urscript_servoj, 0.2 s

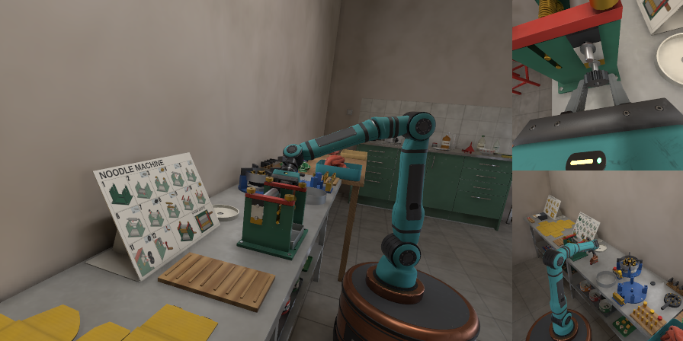R joints -19 -1 114 54 59 86, 605 347 107, 4 74 -67, 100 -6 0, 39. Base. Camera 374 1462 455, 28 -94 -21, -95 -31 8
servoj([-0.3262, -0.0090, 1.9879, 0.9437, 1.0211, 1.4958])
rq_move(164)
set_base([0.000, 0.000, 0.0000])

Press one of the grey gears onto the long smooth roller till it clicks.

servoj([-0.3407, -0.0032, 1.9811, 0.9461, 1.0105, 1.5055])
rq_move(187)
set_base([0.000, 0.000, -0.0001])
